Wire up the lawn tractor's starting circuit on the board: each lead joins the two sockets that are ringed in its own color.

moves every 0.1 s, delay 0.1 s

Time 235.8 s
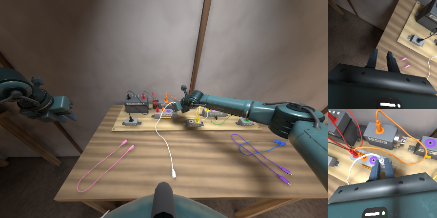C538 R516606391463572559586502552013e587551307 L403575334489590542597500526026e365537252 E500538

R500510499
R500511499
R500513499
R500513499498500499500
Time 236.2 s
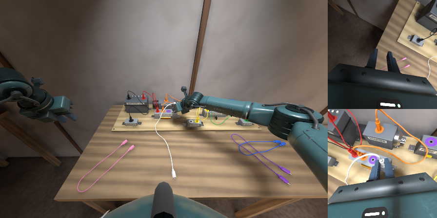C538 R516607392463571560586501552013e587552307 L403575334489590542597500526026e365537252 E500538

R500515499
R500517499
R501519498
R501522498
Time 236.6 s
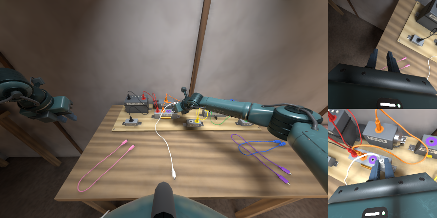C537 R516608392463571560586501552013e587553307 L403575335489590542597500526026e365537252 E500538

R501524498
R501527498
R500503502499500500500
R500502502
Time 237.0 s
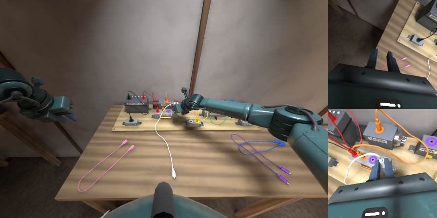C537 R516608392462569562586501552014e588553307 L403574335489590542597500526026e365537253 E500538

hold
hold
hold
hold
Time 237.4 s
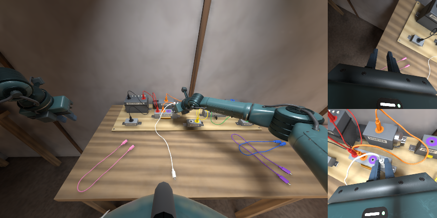C538 R516608392462570561586502552013e588553306 L403574334489590542597500526026e365537252 E500538

R500500502
R500498502
R500497502
hold
hold
R500500500500500500500
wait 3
R500500500500500500510
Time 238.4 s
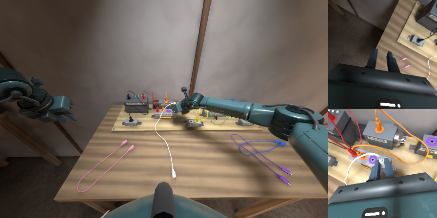C538 R516608391462570560586502552013e588552306 L403575334489590541597500526026e365537252 E500538

R500500500500500500508
hold
hold
R502496498
